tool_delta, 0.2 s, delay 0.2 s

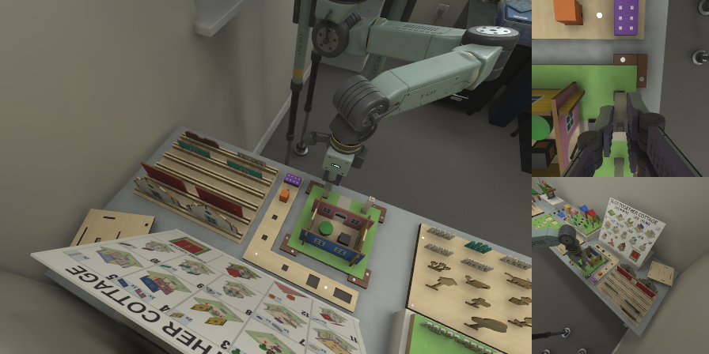R 156 542 346, 0 100 1, 43 -1 90, 11. Base. Camera 621, 0 83 55, 100 1 0

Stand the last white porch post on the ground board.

R500500507500500500489 B500500500
